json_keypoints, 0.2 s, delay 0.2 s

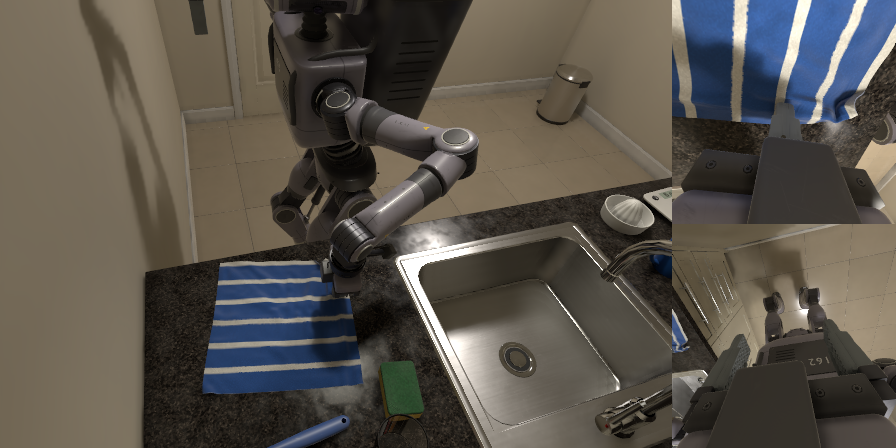R 341 23 1274, 0 0 -100, 0 -100 0, 94. L 148 600 928, -1 -14 -99, -13 -98 14, 0. Camera 346 1049 1677, -24 -63 -74, -96 28 7
{"right": {"points": [340.6, 22.5, 1394.5, 340.7, 79.5, 1274.5, 340.6, -34.5, 1274.5]}, "left": {"points": [148.7, 616.8, 1047.3, 146.6, 590.3, 929.9, 149.2, 609.9, 927.1]}}

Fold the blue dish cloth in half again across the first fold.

{"right": {"points": [340.6, 22.6, 1394.4, 340.6, 79.6, 1274.4, 340.6, -34.4, 1274.4]}, "left": {"points": [146.4, 574.2, 1046.7, 144.3, 547.5, 929.3, 146.9, 567.2, 926.5]}}
